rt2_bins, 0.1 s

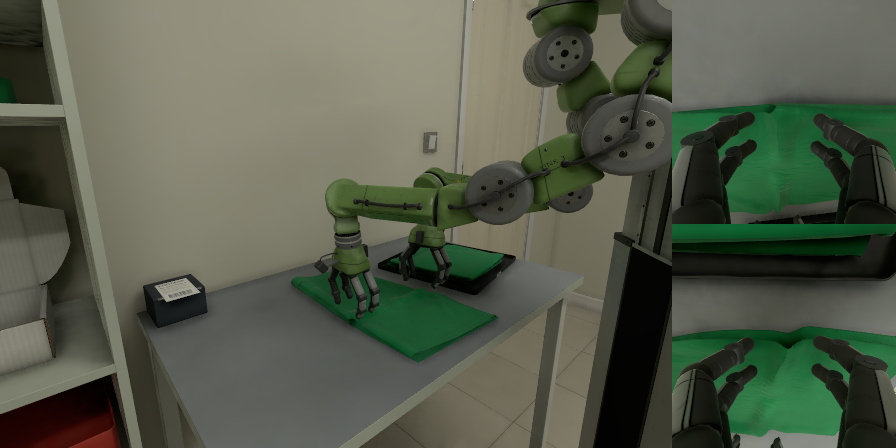R 352 -179 850, 6 11 -99, -88 47 0, 65, tips 19 -41 147, 18 41 147, -18 41 147, -18 -41 147. L 516 -9 848, -6 -10 -99, 73 -69 2, 66, tips 18 41 147, 18 -41 147, -18 -41 147, -18 41 147. Base. Camera 396 747 1232, 20 -95 -24, -98 -20 -2

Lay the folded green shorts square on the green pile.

0 128 128 125 128 128 128 121 128 128 128 128 128 128 128 128 128 128 128 128 129 128 125 128 128 128 122 128 128 128 128 128 128 128 128 128 128 128 128 128 128 128
